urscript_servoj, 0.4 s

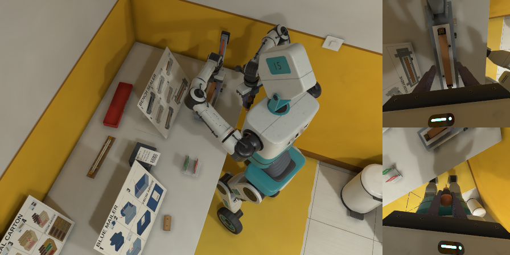R joints 115 11 -74 115 127 -98 -62, 225 -10 298, -9 -5 -99, -15 -99 6, 29. L joints 104 4 -107 74 -72 79 5, 487 -22 129, 0 0 -100, -88 -47 0, 69. Torso joints 329. Base. Camera -275 925 1788, 34 -36 -87, -68 -73 4
servoj([2.0027, 0.1956, -1.2913, 2.0011, 2.2108, -1.7179, -1.0776]) # right
rq_move(198) # right
servoj([1.8077, 0.0646, -1.8685, 1.2951, -1.2588, 1.3713, 0.0847]) # left
rq_move(118) # left
set_torso([0.329])
set_base([0.000, 0.000, 0.0000])

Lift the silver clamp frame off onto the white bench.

servoj([2.0038, 0.1945, -1.2912, 2.0005, 2.2111, -1.7181, -1.0765]) # right
rq_move(255) # right
servoj([1.7190, 0.0410, -1.9168, 1.2772, -1.3206, 1.2920, 0.0973]) # left
set_base([0.000, 0.000, 0.0004])
